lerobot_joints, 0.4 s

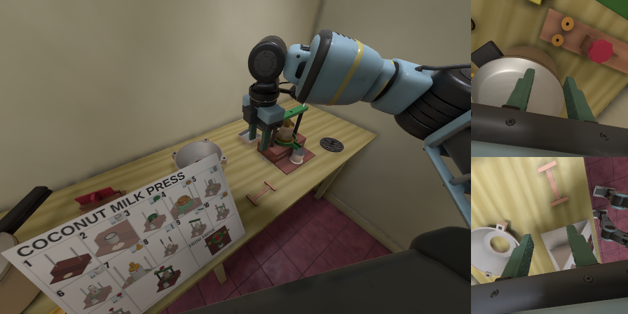R joints 126 33 -89 93 99 -97 -46, 523 -155 280, 0 0 -100, -95 -30 0, 46. L joints 125 95 -93 75 -93 97 106, 338 719 220, 0 0 -100, 81 58 0, 41. Torso joints 421. Base. Head -12 45. Camera 186 -17 571, 69 -15 -71, -21 -98 0
{"right_j1.pos": 125.7, "right_j2.pos": 32.9, "right_j3.pos": -88.7, "right_j4.pos": 93.5, "right_j5.pos": 99.2, "right_j6.pos": -96.6, "right_j7.pos": -46.2, "right_grip.pos": 42, "left_j1.pos": 125.4, "left_j2.pos": 94.8, "left_j3.pos": -92.8, "left_j4.pos": 74.7, "left_j5.pos": -92.6, "left_j6.pos": 97.0, "left_j7.pos": 105.5, "left_grip.pos": 37, "t1.pos": 420.8, "forward.pos": 0.0, "left.pos": 0.0, "turn_left.pos": 0.0, "pan.pos": -12.0, "tilt.pos": 44.9}

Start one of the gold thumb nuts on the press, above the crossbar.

{"right_j1.pos": 125.7, "right_j2.pos": 32.9, "right_j3.pos": -88.7, "right_j4.pos": 93.5, "right_j5.pos": 99.3, "right_j6.pos": -96.7, "right_j7.pos": -46.2, "right_grip.pos": 42, "left_j1.pos": 114.0, "left_j2.pos": 89.8, "left_j3.pos": -101.4, "left_j4.pos": 57.7, "left_j5.pos": -83.3, "left_j6.pos": 79.5, "left_j7.pos": 111.9, "left_grip.pos": 37, "t1.pos": 420.8, "forward.pos": 0.0, "left.pos": 0.0, "turn_left.pos": 0.0, "pan.pos": -11.8, "tilt.pos": 44.9}
